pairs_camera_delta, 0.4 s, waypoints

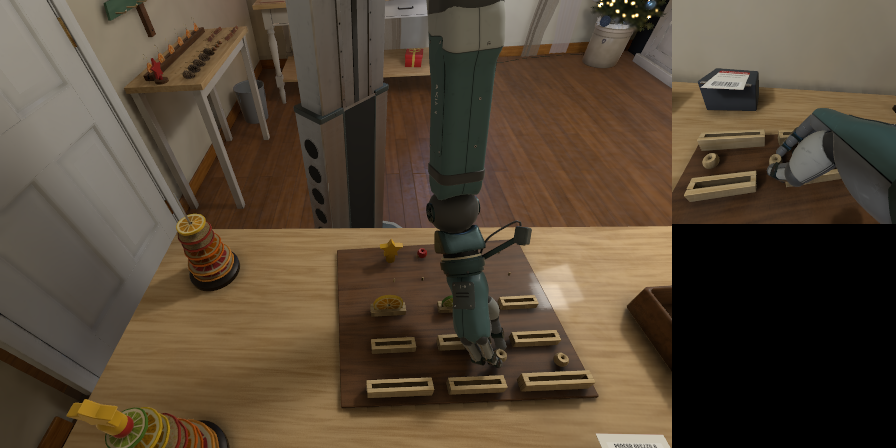R 254 202 532, 55 74 38, -47 65 -59, 7, tips 15 31 125, 16 61 126, 7 43 74. Base. Camera 564, -7 -70 -71

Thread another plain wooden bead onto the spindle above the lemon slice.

position x=+0 y=-2 z=-2 rotation rx=-0.1 ry=+0.7 rz=+0.1 grip=-7 thumb thumb_x=+0 thumb_y=+8 thumb_z=-2 index index_x=+1 index_y=-7 index_z=-2 middle middle_x=+0 middle_y=+0 middle_z=-4 | base forward=+0 left=+0 turn_left=+0.0
